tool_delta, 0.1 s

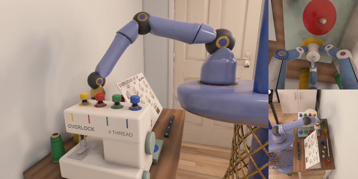R -164 364 682, 0 100 1, -63 0 -77, 29, tips 0 -22 146, 19 11 146, -19 11 146. Base. Camera 414, -1 23 97, 100 4 0

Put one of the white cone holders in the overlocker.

R500500497500500500502t500500500i501500500m499500500 B500500500
